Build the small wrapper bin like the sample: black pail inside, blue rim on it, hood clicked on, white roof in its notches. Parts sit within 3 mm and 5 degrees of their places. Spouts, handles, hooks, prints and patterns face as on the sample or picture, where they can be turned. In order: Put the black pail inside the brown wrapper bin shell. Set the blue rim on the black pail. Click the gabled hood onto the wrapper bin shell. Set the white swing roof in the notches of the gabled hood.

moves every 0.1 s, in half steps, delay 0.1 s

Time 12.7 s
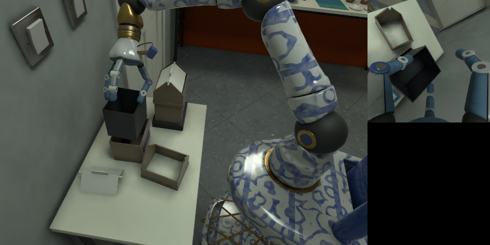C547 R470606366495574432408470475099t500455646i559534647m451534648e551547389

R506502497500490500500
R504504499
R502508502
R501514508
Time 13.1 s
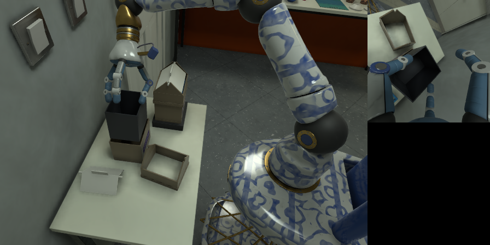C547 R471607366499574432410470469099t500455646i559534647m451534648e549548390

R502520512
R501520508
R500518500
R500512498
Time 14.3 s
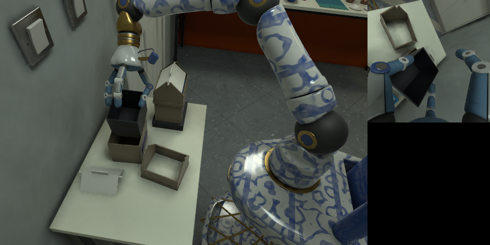C547 R471611367499574432410470469097t500457646i559534647m453537647e549550391

hold
hold
R503508504
hold
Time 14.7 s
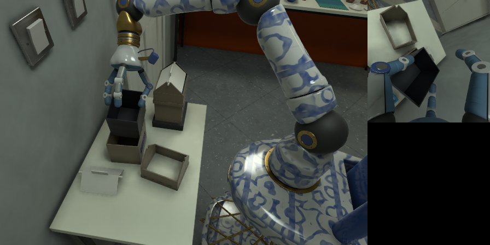C547 R470611367499574432410469469097t500458645i559534647m455539647e549550391

hold
hold
hold
hold
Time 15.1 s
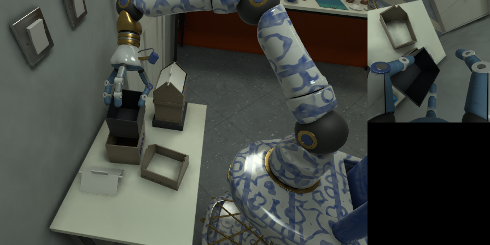C547 R470611366499574432410469469097t500458645i559534647m455539647e549550391

hold
hold
hold
hold
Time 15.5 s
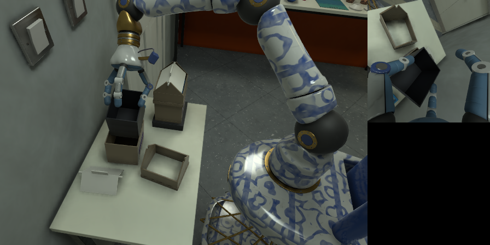C547 R470611367499574432410469469096t500458645i559534647m456540647e549550391

hold
hold
hold
Rt500506499
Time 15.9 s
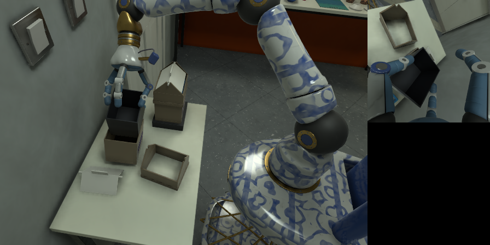C547 R470611367498574432410469469096t500458646i559534647m457539646e549550391

hold
hold
Rt500507499m504481501
hold
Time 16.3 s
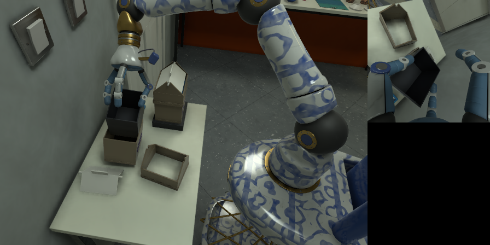C547 R470611367498574432410468469096t500458646i559534647m457539646e549550391

hold
hold
hold
hold
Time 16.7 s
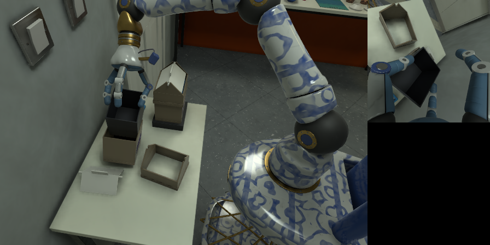C547 R470611367498574432411468469096t500458646i559534647m457539646e549550391

hold
hold
hold
hold
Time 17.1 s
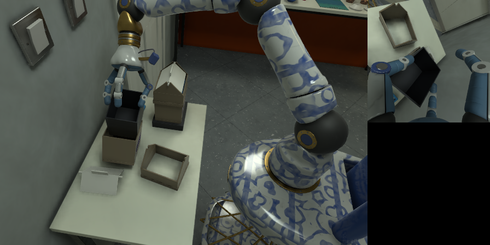C547 R470611367497574432411468469096t500458646i559534647m458539646e549550391

hold
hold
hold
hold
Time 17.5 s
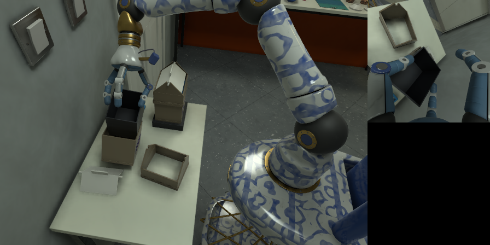C547 R470611367497574432411468469096t500457646i559534647m458539646e549549391

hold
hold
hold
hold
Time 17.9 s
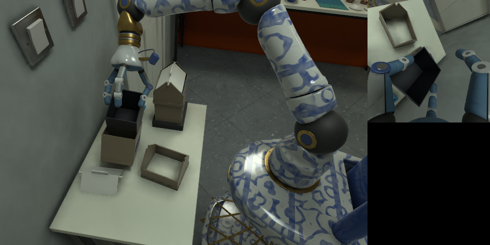C547 R470611367497574432411468469096t500457646i559534647m458539646e549550391

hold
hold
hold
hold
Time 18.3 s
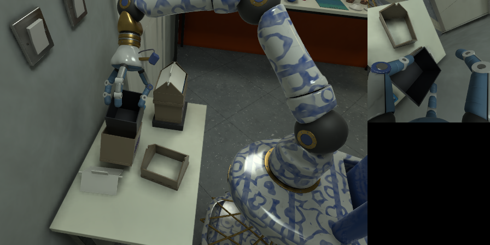C547 R470612367497574432411468469096t500457646i559534647m458539646e549550391

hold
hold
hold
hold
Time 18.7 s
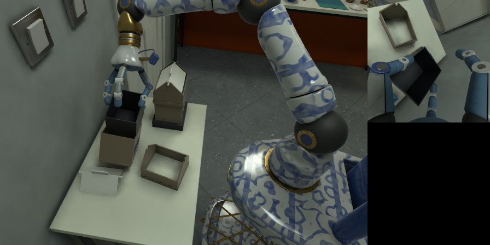C547 R470612367497574432410468469096t500457646i559534647m458539646e549550391

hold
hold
Rm503492500
Rm504494500
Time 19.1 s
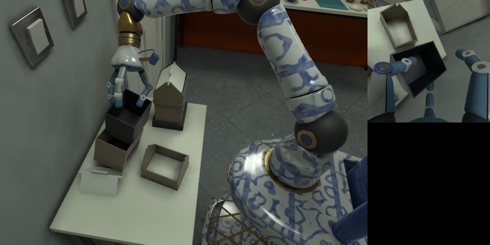C547 R470612367498574432410469469084t500464645i559534647m463527647e549550391

Rm504493500
Rm505493499
Rm505493499
Rm506493499
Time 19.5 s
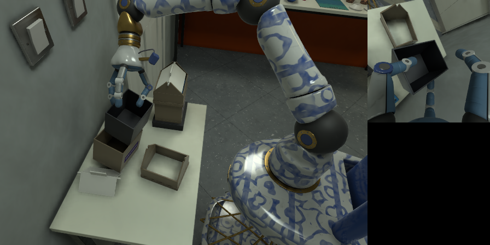C547 R471612367498574432410469469079t500464645i559534647m468524646e549550391

Rt500502499i501500501
Ri505503500m502494500
Rt500503500i505503500
Rt500502500i506503499
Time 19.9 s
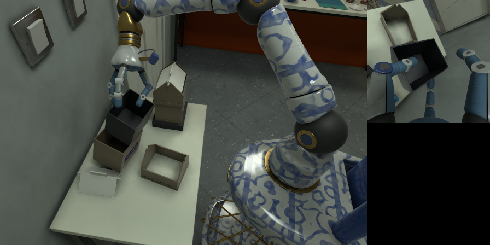C547 R471612367498574432410469469078t500466644i562536647m471523646e549550391

Rt500502500i506503499
Ri505503499m500496500
Ri505503499
hold
hold
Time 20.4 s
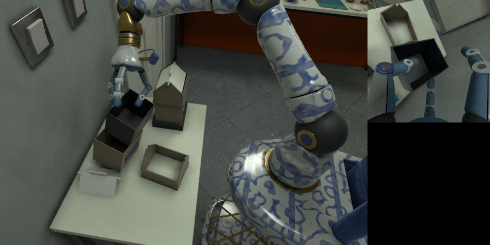C547 R471612367498574432410469469083t500468644i569540646m472523646e549550391

hold
R498504498508500499500
R496504497516500498500
R493504495520500497500
R492506497524498499500i504503499
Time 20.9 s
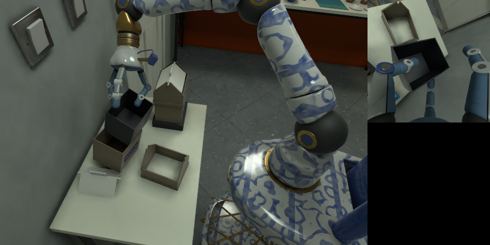C547 R470612367498577437410471467083t500468644i570541646m472523646e549548389

R490506497526498499500
R490506497528498498500i504503498
R494506499520498497500i503502499
hold
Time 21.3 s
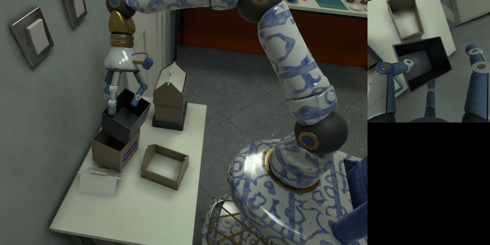C547 R467613367499588452410478461087t500468644i574543644m473523646e547545383

hold
R500500500500500500500
hold
hold
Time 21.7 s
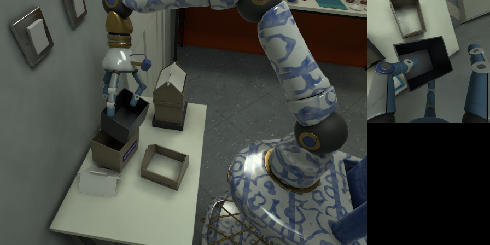C547 R467613367499589455411479460089t500468644i577545644m473524646e546544382

Rt500501500
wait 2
R500504502502498500500
R500504502504498499500
hold
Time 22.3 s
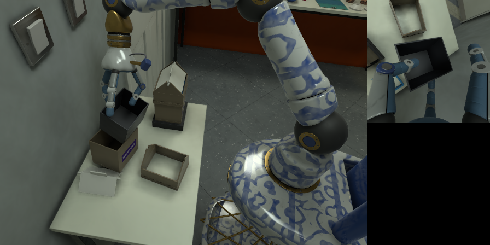C547 R466613368499590455411479460088t500469644i577545644m473524646e546544382

R502502500m501494500
hold
R500500500500500500500m501494500
hold
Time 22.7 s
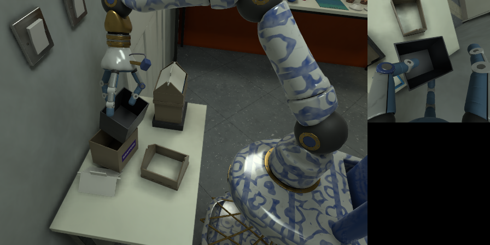C547 R466613368499590457411479459087t500469644i577545644m474523645e546544381

hold
hold
hold
R498502502502498500500
R494502503506496499500
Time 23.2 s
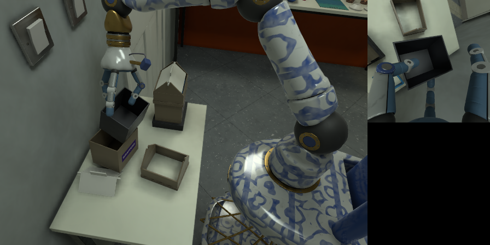C547 R466613368498590457411479459086t500469644i577545644m474521645e546544381

R490502503510492499500
R489504506512492500500
R489504508512492500500
R491506509514494498500
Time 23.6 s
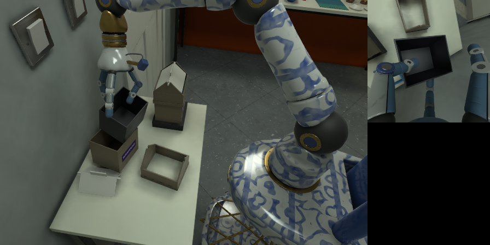C547 R464613369500593462413482453085t500469644i577545644m474519646e544545380

R491508511516494498500
R491508511516494498500
R491510511514494498500
R491510511514492498500
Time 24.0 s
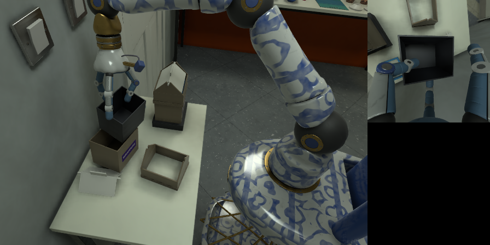C547 R462615372503596473416488447085t500469644i577545644m473518646e540546377

R493510509514492498500
R493510509514494498500
R493510509512494498500
R493510509510494499500
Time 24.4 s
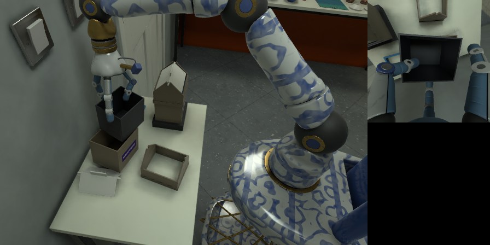C547 R461617374506598483419495442085t500469644i577545644m473518646e537548375

R495508507506496499500
R497506506504498497500
R499504504
hold
